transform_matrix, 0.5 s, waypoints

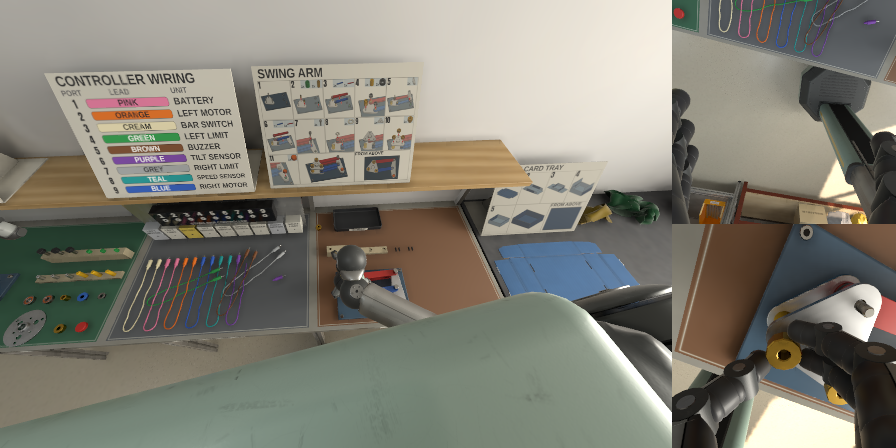R 346 -105 888, 0 0 -100, 35 -94 0, 18, tips 0 -18 145, 23 12 146, 0 18 147, -23 78 145. L 361 429 1403, 0 0 -100, 0 -100 0, 126, tips 0 76 145, 23 -74 147, 0 -74 147, -23 -74 147. Base. Head -13 56. Camera 122 -14 1639, 54 -13 -83, -22 -97 0
right matrix: 0.936 0.352 -0.003 0.346 0.352 -0.936 0.002 -0.105 -0.002 -0.003 -1.000 0.888; gripper: 0.018; thumb: 0.000 -0.018 0.145; index: 0.023 0.012 0.146; middle: 0.000 0.018 0.147; ring: -0.023 0.078 0.145
left matrix: 1.000 0.001 -0.002 0.361 0.001 -1.000 -0.002 0.429 -0.002 0.002 -1.000 1.403; gripper: 0.126; thumb: 0.000 0.076 0.145; index: 0.023 -0.074 0.147; middle: 0.000 -0.074 0.147; ring: -0.023 -0.074 0.147
base: 0.000 0.000 0.000
head: -0.227 0.976

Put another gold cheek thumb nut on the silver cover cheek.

right matrix: 0.099 0.995 0.000 0.354 0.995 -0.099 0.000 -0.112 0.000 0.000 -1.000 0.892; gripper: 0.027; thumb: 0.000 -0.024 0.144; index: 0.023 0.020 0.146; middle: 0.000 0.022 0.147; ring: -0.023 0.086 0.141
head: -0.225 0.976
